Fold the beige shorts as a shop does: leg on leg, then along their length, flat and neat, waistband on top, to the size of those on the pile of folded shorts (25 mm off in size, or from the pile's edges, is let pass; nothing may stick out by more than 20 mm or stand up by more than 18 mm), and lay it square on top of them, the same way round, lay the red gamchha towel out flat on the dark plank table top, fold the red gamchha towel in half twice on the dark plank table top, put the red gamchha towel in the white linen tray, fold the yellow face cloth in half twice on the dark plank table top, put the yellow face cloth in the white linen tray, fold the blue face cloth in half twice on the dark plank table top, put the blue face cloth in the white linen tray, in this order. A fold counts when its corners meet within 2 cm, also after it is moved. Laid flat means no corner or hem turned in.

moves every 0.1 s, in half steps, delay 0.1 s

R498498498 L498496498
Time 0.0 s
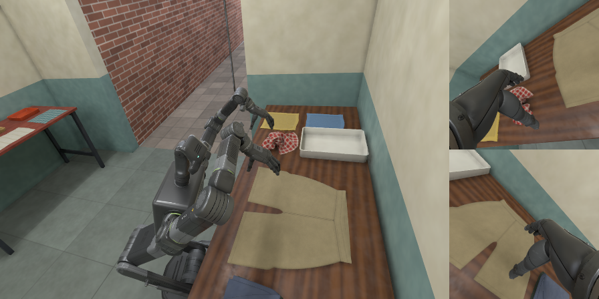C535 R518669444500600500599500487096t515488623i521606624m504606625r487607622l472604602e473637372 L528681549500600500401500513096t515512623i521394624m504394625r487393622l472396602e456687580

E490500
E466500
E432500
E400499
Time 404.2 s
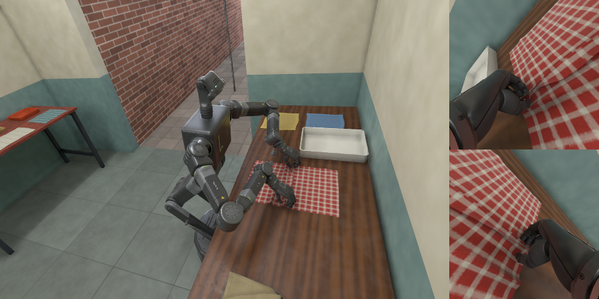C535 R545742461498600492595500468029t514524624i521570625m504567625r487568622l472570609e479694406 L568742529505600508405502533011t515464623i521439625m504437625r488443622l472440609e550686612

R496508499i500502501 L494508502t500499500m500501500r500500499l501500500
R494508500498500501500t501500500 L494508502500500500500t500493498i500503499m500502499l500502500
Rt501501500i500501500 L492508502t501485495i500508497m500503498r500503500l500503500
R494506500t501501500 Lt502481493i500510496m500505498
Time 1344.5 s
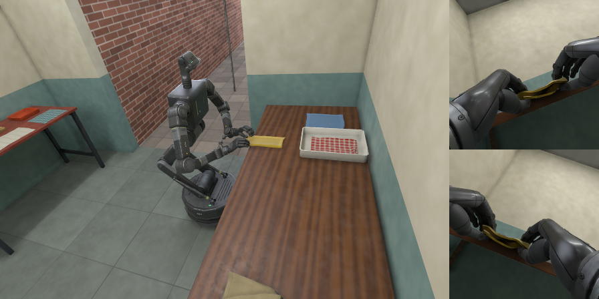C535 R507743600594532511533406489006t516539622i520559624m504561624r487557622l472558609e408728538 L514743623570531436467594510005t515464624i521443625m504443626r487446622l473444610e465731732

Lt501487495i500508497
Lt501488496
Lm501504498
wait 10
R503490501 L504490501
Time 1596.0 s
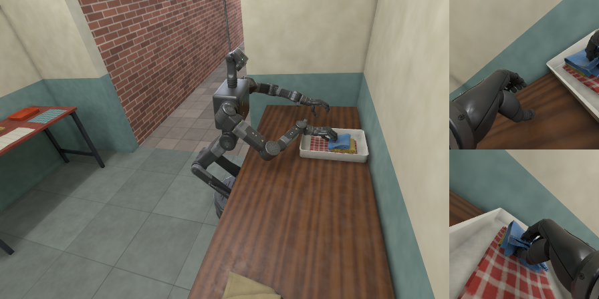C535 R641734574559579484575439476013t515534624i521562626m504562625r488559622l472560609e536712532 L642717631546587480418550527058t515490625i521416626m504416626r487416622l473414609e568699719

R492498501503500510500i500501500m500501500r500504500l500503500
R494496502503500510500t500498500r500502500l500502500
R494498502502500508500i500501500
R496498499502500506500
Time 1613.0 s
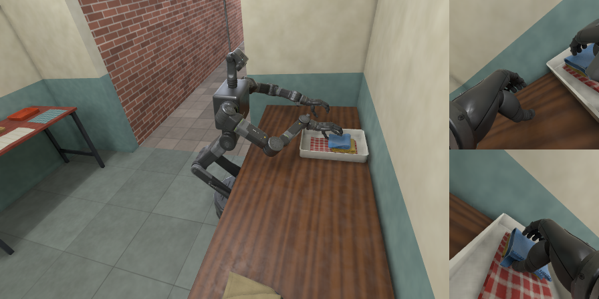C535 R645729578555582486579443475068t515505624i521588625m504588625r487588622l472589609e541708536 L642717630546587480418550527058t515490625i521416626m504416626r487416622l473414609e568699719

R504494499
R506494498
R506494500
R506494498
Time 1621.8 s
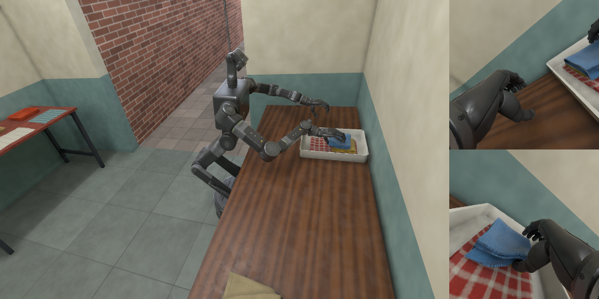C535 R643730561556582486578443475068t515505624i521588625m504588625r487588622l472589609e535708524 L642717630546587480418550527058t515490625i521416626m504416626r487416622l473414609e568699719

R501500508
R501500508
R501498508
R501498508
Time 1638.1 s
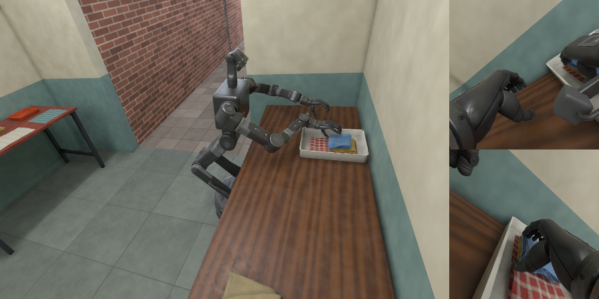C535 R648732588555582485578443475067t515506624i521588625m504588625r487588622l472589609e544709545 L642717630546587480418550527058t515490625i521416626m504416626r487416622l473414609e568699719

R471482507
R466478505
R461472496
R462470485
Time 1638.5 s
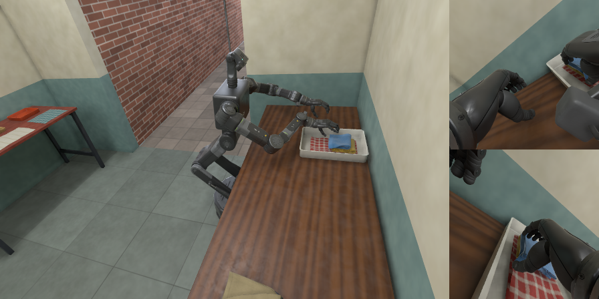C535 R643729589556582486578443475067t515506624i521588625m504588625r487588622l472589609e543710544 L642717630546587480418550527058t515490625i521416626m504416626r487416622l473414609e568699719

R469472476
R477476467e491494465
R481478462e492490463
R487478460
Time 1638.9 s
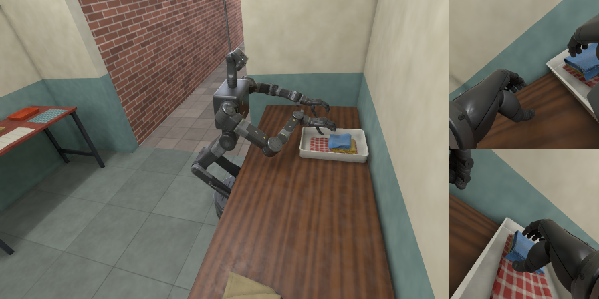C535 R637724585556582486578443475067t515506624i521588625m504588625r487588622l472589609e540710537 L642717630546587480418550527058t515490625i521416626m504416626r487416622l473414609e568699719

R490480457
R491482452
R491484452
R493488452
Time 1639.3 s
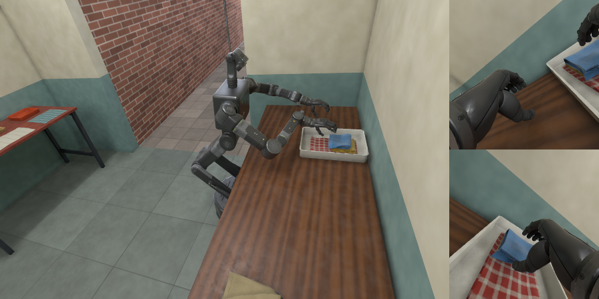C535 R635721577556582486578443475067t515506624i521588625m504588625r487588622l472589609e538709530 L642717630546587480418550527058t515490625i521416626m504416626r487416622l473414609e568699719

R493492452
R495496451e483490466
R496498453e483490468
R497498453e484490469
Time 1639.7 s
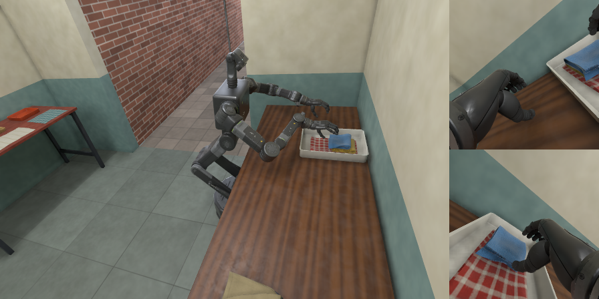C535 R634719568556582486578443475067t515506624i521588625m504588625r487588622l472589609e534708523 L642717630546587480418550527058t515490625i521416626m504416626r487416622l473414609e568699719

R499498452e483494472
R502498453e485492473
R502496461
R501498470
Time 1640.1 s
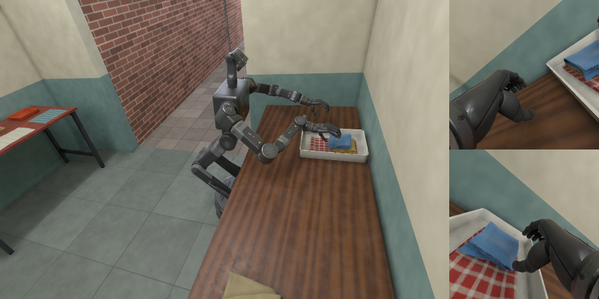C535 R635720559556582486578443475067t515506624i521588625m504588625r487588622l472589609e531706517 L642717630546587480418550527058t515490625i521416626m504416626r487416622l473414609e568699719

R499496484
hold
hold
hold
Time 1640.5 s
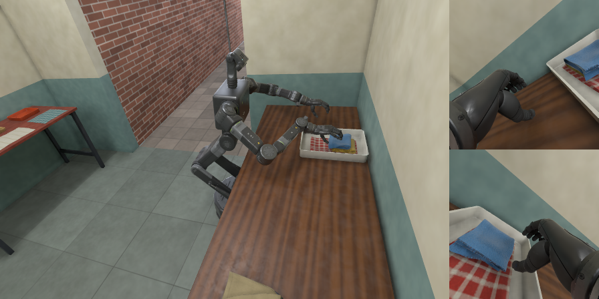C535 R635719555556582486578443475067t515506624i521588625m504588625r487588622l472589609e530705515 L642717630546587480418550527058t515490625i521416626m504416626r487416622l473414609e568699719

R494504508
R490510516
R486516530
R488520535
R493524538
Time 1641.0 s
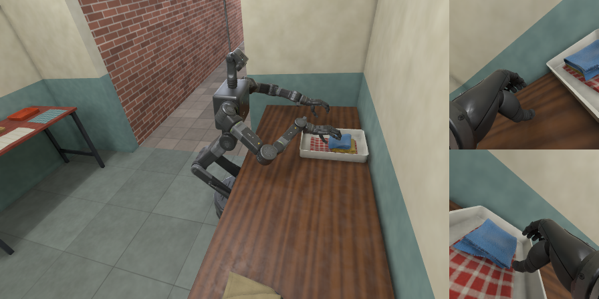C535 R634721558556582486578443475067t515506624i521588625m504588625r487588622l472589609e530707517 L642717630546587480418550527058t515490625i521416626m504416626r487416622l473414609e568699719

R501526535
R507526536
R512530536e517510532
R517528532e517508532
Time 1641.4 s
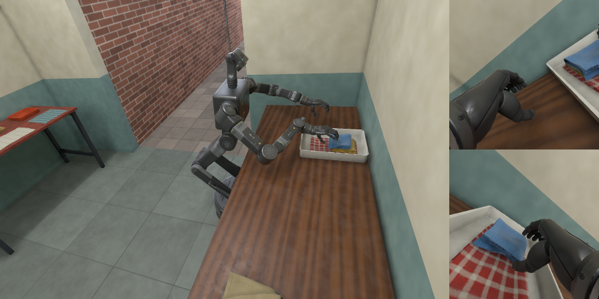C535 R634727565555582486578443475067t515506624i521588625m504588625r487588622l472589609e531710522 L642717631546587480418550527058t515490625i521416626m504416626r487416622l473414609e568699719

R519524526e516506531
R520520517e512504525
R517514507e511500520
R511504501e507498510
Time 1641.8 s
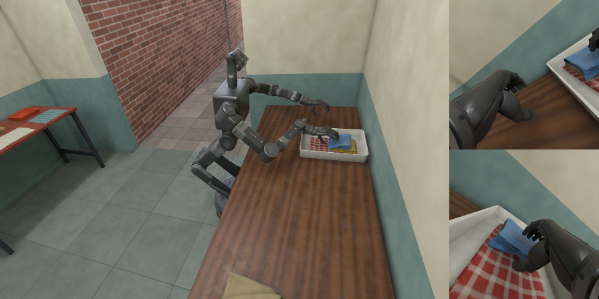C535 R638732571555582486578443475067t515506624i521588625m504588625r487588622l472589609e534712528 L642717631546587480418550527058t515490625i521416626m504416626r487416622l473414609e568699719

hold
hold
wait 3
R501498497
R505498496
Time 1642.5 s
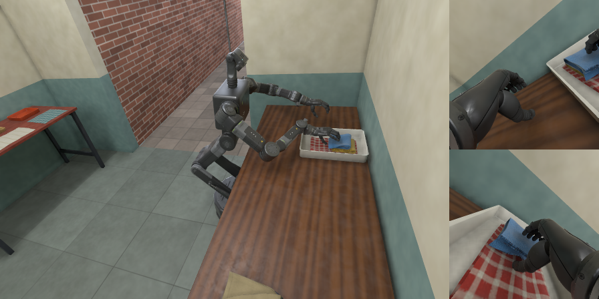C535 R639733571556582486578443475067t515506624i521588625m504588625r487588622l472589609e535712529 L642717630546587480418550527058t515490625i521416626m504416626r487416622l473414609e568699719

R510498497
R511498496499502498500
R509498495
R509498495
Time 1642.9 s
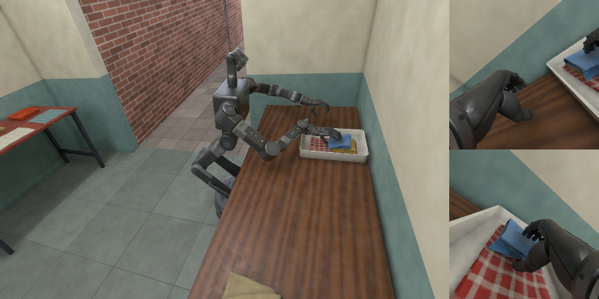C535 R642733571556582485578442474067t515506624i521588625m504588625r487588622l472589609e536711530 L642717630546587480418550527058t515490625i521416626m504416626r487416622l473414609e568699719

R505496496
R503496497
R501492497
R501488497
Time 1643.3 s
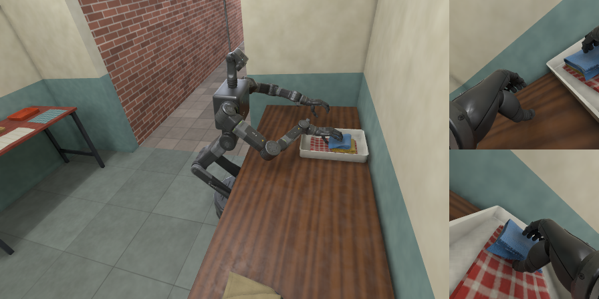C535 R643733570556582485577442474067t515506624i521588625m504588625r487588622l472589609e536711531 L642717631546587480418550527058t515490625i521416626m504416626r487416622l473414609e568699719

R499484498
R499484496
hold
R496494495
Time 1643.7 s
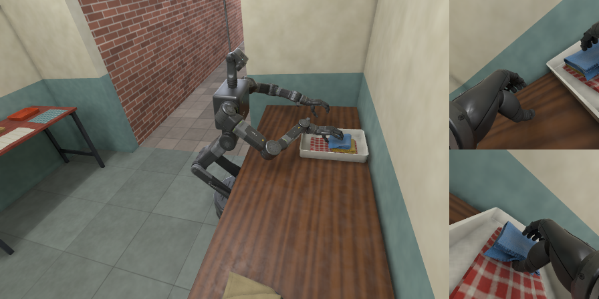C535 R644731570556581485577442474067t515506624i521588625m504588625r487588622l472589609e537710531 L642717631546587480418550527058t515490625i521416626m504416626r487416622l473414609e568699719

R494496494
R495496491
R494498489
R494498487
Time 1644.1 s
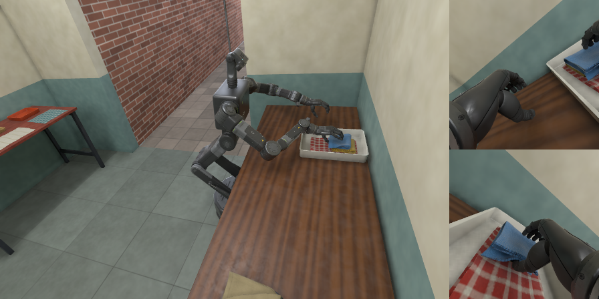C535 R643730568556581485577442474067t515506624i521588625m504588625r487588622l472589609e537710530 L642717630546587480418550527058t515490625i521416626m504416626r487416622l473414609e568699719

R493498485
R493496485
R494496487
R494498489
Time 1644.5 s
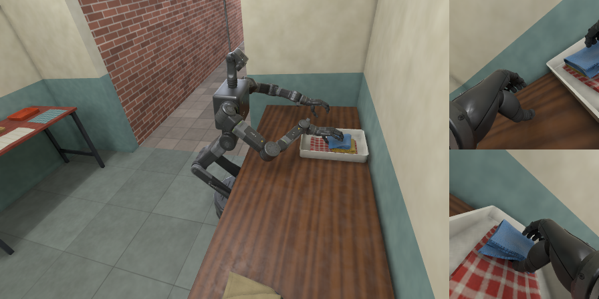C535 R642730566556582485577442474067t515506624i521588625m504588625r487588622l472589609e535710528 L642717630546587480418550527058t515490625i521416626m504416626r487416622l473414609e568699719

hold
hold
R497496499
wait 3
R497498497
R494500496500498500500
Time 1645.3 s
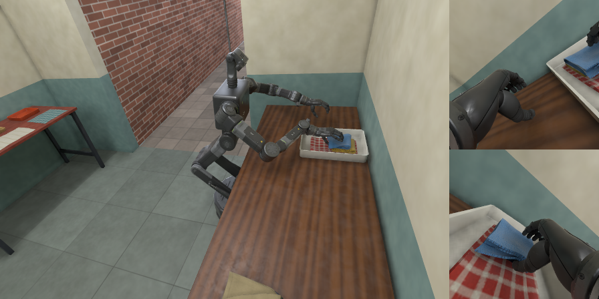C535 R642730565556582485577442474067t515506624i521588625m504588625r487588622l472589609e535710527 L642717631546587480418550527058t515490625i521416626m504416626r487416622l473414609e568699719

R489500493e496494487
R487500492
R485498492
R484500495
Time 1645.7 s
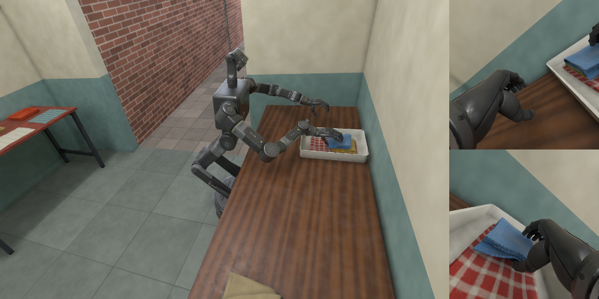C535 R641730564556581485578442475067t515506624i521588625m504588625r487588622l472589609e534709525 L642717631546587480418550527058t515490625i521416626m504416626r487416622l473414609e568699719

R484500497
R484498497
R484498497501500502500
R484498497
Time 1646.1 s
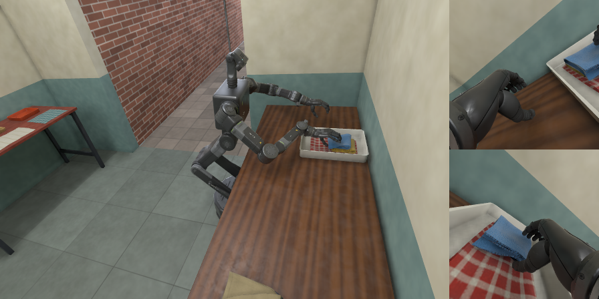C535 R638731563556582486578442475067t515506624i521588625m504588625r487588622l472589609e532710523 L642717630546587480418550527058t515490625i521416626m504416626r487416622l473414609e568699719

R485498500
R488498502
hold
hold
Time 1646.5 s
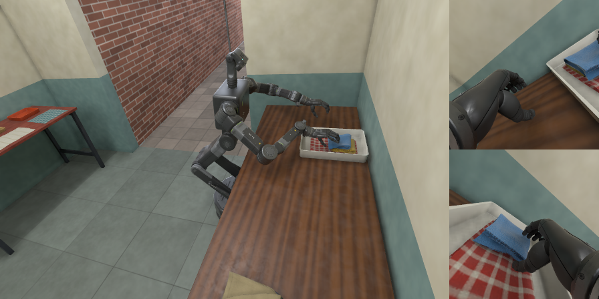C535 R635731563555582486578443475067t515506624i521588625m504588625r487588622l472589609e531711522 L642717630546587480418550527058t515490625i521416626m504416626r487416622l473414609e568699719

hold
R494492506
R491488518
R493482530
R500482538499500498500
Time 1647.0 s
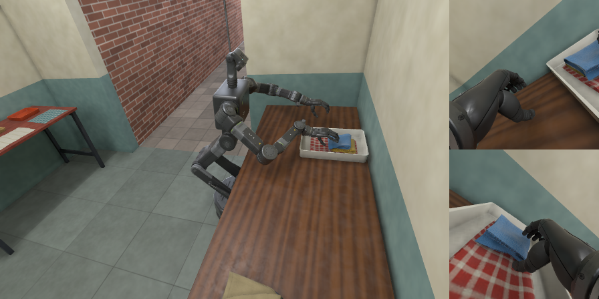C535 R635730565555582486578443475067t515506624i521588625m504588625r487588622l472589609e531711523 L642717630546587480418550527058t515490625i521416626m504416626r487416622l473414609e568699719

R508482544
R515486546e528494535
R520490544e531492536
R522494537e526492534
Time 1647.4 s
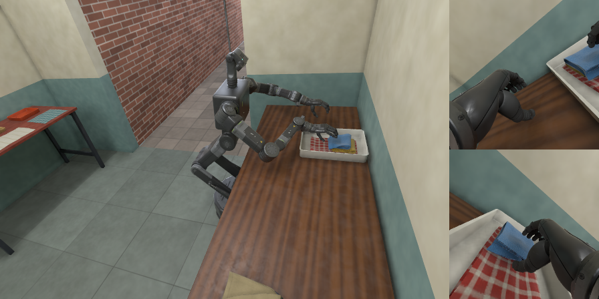C535 R636727573556582486578442475067t515506624i521588625m504588625r487588622l472589609e535711529 L642717631546587480418550527058t515490625i521416626m504416626r487416622l473414609e568699719

R523496526
R521498514
R512500505
hold
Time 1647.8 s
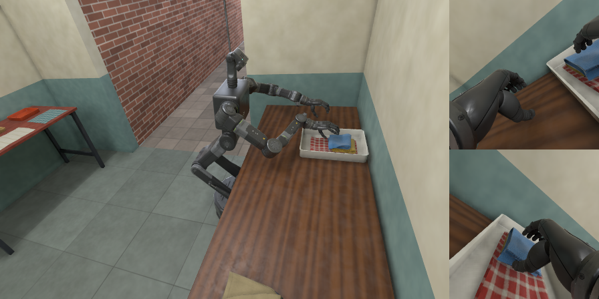C535 R641727579556582485578442475067t515506624i521588625m504588625r487588622l472589609e540709535 L642717631546587480418550527058t515490625i521416626m504416626r487416622l473414609e568699719

hold
hold
R499500498
R499502498
R499504498
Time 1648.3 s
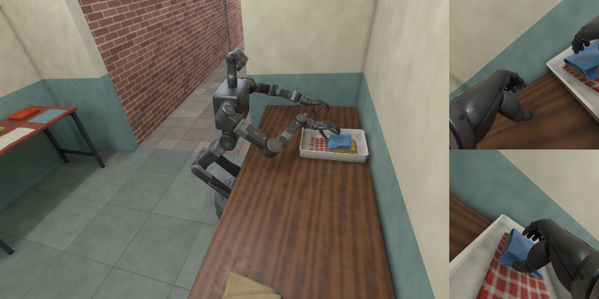C535 R642727579556582485578442475067t515506624i521588625m504588625r487588622l472589609e540709535 L642717630546587480418550527058t515490625i521416626m504416626r487416622l473414609e568699719

R499506498502500499500
R499510498
R501510497
R503508497
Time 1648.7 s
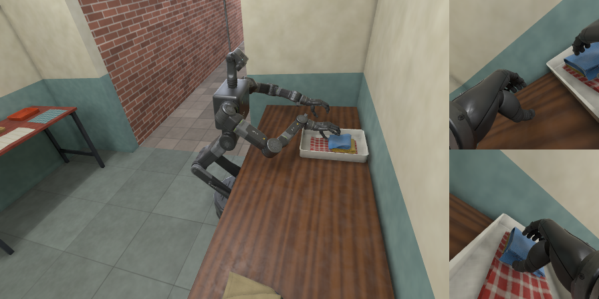C535 R642729579556582486578442475067t515506624i521588625m504588625r487588622l472589609e539710535 L642717630546587480418550527058t515490625i521416626m504416626r487416622l473414609e568699719

R504508499500498500500
R504506499
R505504496
R507500496
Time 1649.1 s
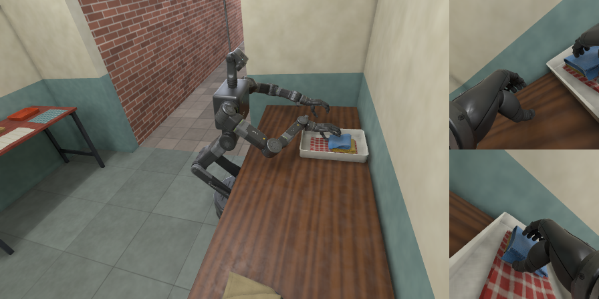C535 R643731579556582487578443475067t515506624i521588625m504588625r487588622l472589609e539710536 L642717631546587480418550527058t515490625i521416626m504416626r487416622l473414609e568699719

R509498495
R511498494
R511498494
R509496495
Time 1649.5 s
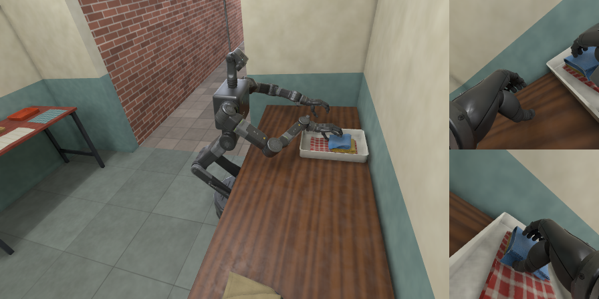C535 R646731578556582487578443475067t515506624i521588625m504588625r487588622l472589609e540710537 L642717631546587480418550527058t515490625i521416626m504416626r487416622l473414609e568699719

R509494495
R507492496
R505490496
R503488497
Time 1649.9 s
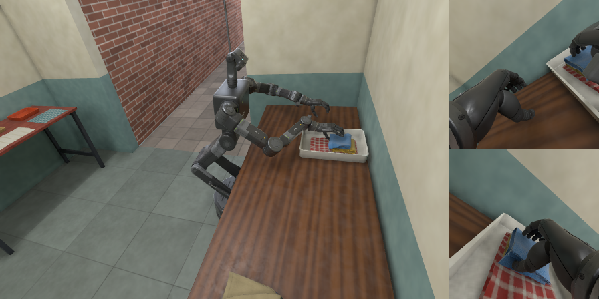C535 R648731577556582487578443475067t515506624i521588625m504588625r487588622l472589609e541709537 L642717630546587480418550527058t515490625i521416626m504416626r487416622l473414609e568699719

R501486497
R499484498
R499484498
R499486498
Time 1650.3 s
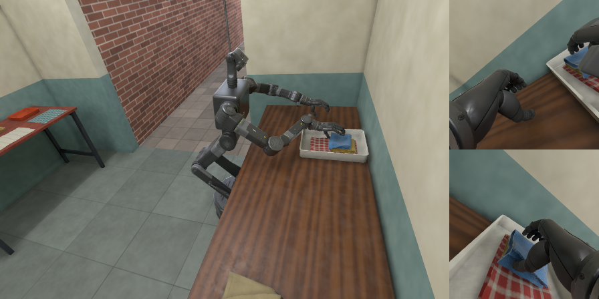C535 R648728577556582487578443475067t515506624i521588625m504588625r487588622l472589609e542708537 L642717630546587480418550527058t515490625i521416626m504416626r487416622l473414609e568699719

R499486498
R499484498
R501484497e508488498
R501486497
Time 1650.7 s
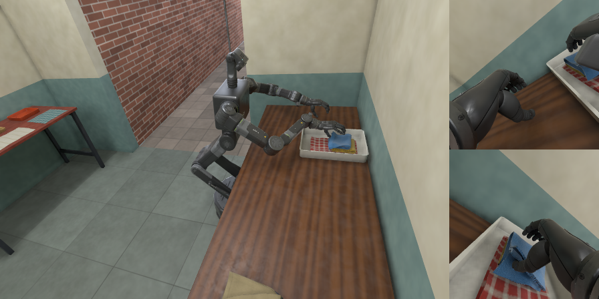C535 R649726577556582487578443475067t515506624i521588625m504588625r487588622l472589609e542707537 L642717630546587480418550527058t515490625i521416626m504416626r487416622l473414609e568699719

R501490497
R499492498
hold
hold
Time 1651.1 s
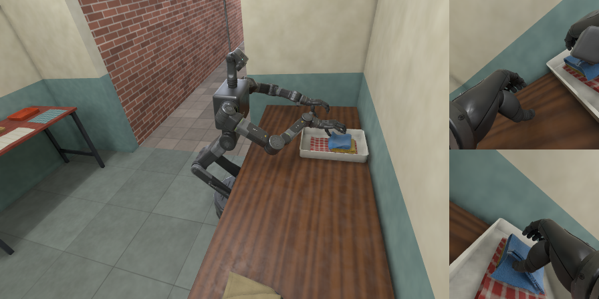C535 R649724577556582487578443475067t515506624i521588625m504588625r487588622l472589609e543706537 L642717630546587480418550527058t515490625i521416626m504416626r487416622l473414609e568699719

hold
R496500499t500501500i500499500m500499500r500499500l500500499
R494500500t500503500i500497500m500497500r500497500l500499500
R494500500499502498500t500504500i500498500m500499500r500494500l500495500
R494500500t500508500i500496500m500498500r500494500l499497499
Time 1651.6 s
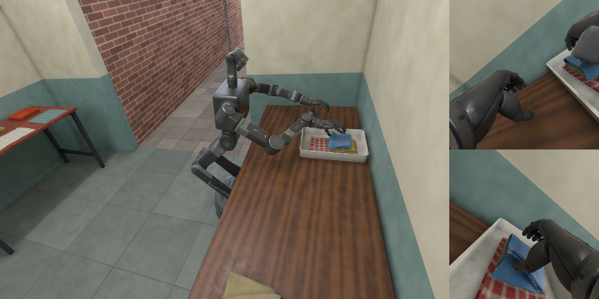C535 R649724577556582487578442475064t515507624i521586625m504586625r487586622l473585610e543706536 L642717630546587480418550527058t515490625i521416626m504416626r487416622l473414609e568699719

R492502502t500504500i500496500m500495500r500497500l499502499
R490502501499500498500t500503500i500497500m500498500r500497500l499499498
R492502501i500498500m500498500l500502499
R492502501t500504500i500495500m500495500r500495500l500497500
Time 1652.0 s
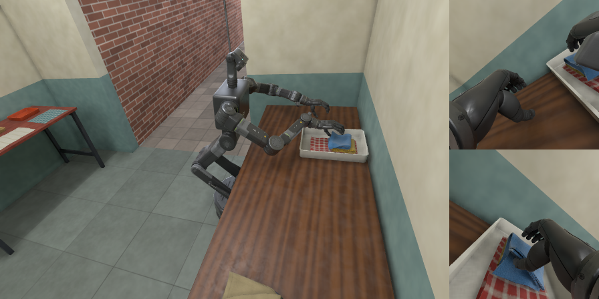C535 R648725577557581486577441475055t515512624i521582625m504583626r487581622l472583609e542707537 L642717631546587480418550527058t515490625i521416626m504416626r487416622l473414609e568699719

R492502502499500498500t500504500i500495500l500496500
R492502501t500504500i500495500m500495500r500495500
R492502501499500498500t500504500i500495500m500495500l500496500
R492502501t500504500i500495500m500495500r500495500l500495500
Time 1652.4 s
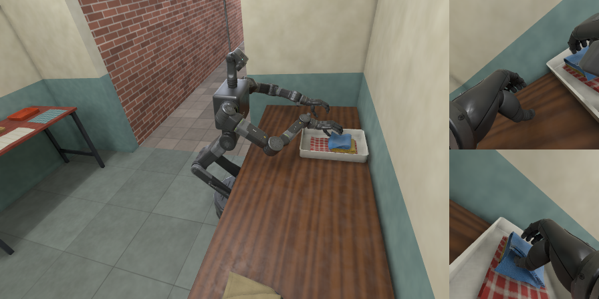C535 R647726578558580485576441475045t515517624i521576625m504577626r487575622l472579609e542708537 L642717631546587480418550527058t515490625i521416626m504416626r487416622l473414609e568699719

R492502501499500498500t500504500i500495500m500495500
R494502500t500504500i500495500m500494500r500495500l500496500
R494502500t500504500i500496500m500495500l500495500
R492502501t500504500i500495500m500494500r500495500l500495500
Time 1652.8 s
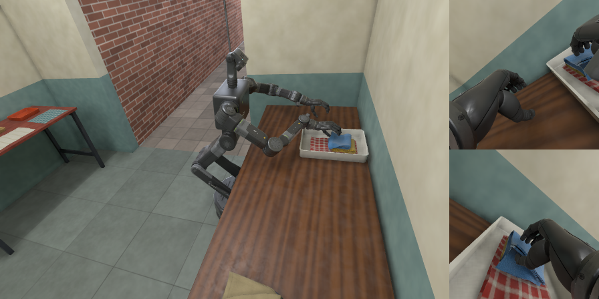C535 R646727578558580485576440475034t516521624i521570625m504570626r487570622l472574609e541709536 L642717630546587480418550527058t515490625i521416626m504416626r487416622l473414609e568699719

R492500501499500498500t499504500i500496500l500495500
R492502501t499504500i500495500m500495500r500495500l500495500
R494502500t500505500l500496500
R492502501t500505500i500495500m500495500r500495500l500495500
